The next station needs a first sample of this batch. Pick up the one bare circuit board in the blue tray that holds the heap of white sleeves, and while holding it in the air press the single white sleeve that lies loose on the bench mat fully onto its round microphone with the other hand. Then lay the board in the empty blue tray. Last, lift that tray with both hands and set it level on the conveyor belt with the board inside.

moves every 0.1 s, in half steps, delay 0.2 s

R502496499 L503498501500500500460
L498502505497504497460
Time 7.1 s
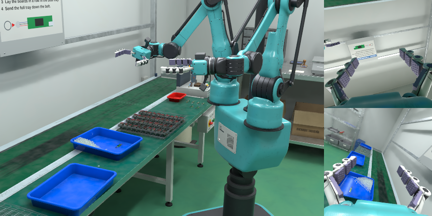C518 R458584692449507414416475548116e563515725 L505572596404507526475505403116e623513645

L491510515492510493460
R503498501 L483520525486516489460
L475528533481522487460
L470534540477526484477
L469536543474530481500
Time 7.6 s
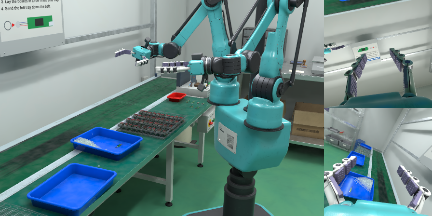C518 R458584692449507414416475548116e563515725 L503574599406513532468500405069e622513644

L468538545472530482500
L468538545472532482500
L468538545472532482500
L470538544472532482500
L470538544472530482500
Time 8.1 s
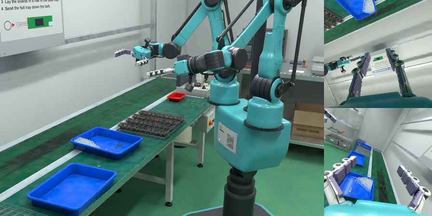C518 R458585692449507414416475548116e563515725 L495584609419534547446488416050e617512637

L470538544473530484500
L467538543471532485500
L467538543471532485500
L467538543472532486500
L470538544472532486500
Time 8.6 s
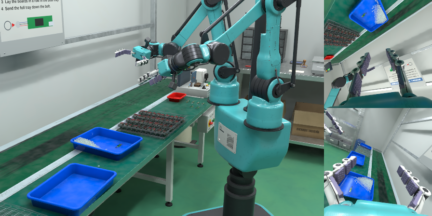C518 R458585692449507414416475548116e563515725 L487593619437555555426480436050e609512631

L470538544472532486500
L467538543470532487500
L467538543470532487500
L467538543471530489500
L468538541471530489500
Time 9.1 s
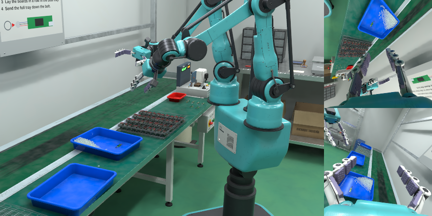C518 R458585692449507414416475548116e563515725 L479603629459573554410477462050e597514628

L469538543471530489500
L466538542469532490500
L467538543469532490500
L467542543470532492500
L466548542470530492500
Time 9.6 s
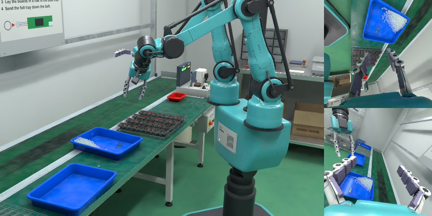C518 R458585692449507414416475548116e563515725 L471612639478588543402480491050e583518629

L464558542470530492500
L464570542468530493500
L468586541471530494500
L471602537472526495500
L475610531476522496500
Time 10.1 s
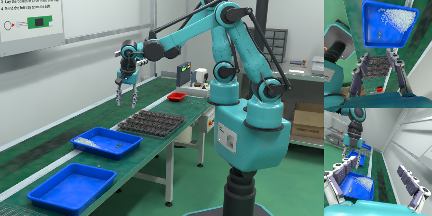C518 R458585692449507414416475548116e563515725 L462626649493597523403488519050e567526634

L477612528479520497500
L479604522481518497500
L483590521483514497500
L488572517486512498500
L491556513490510498500
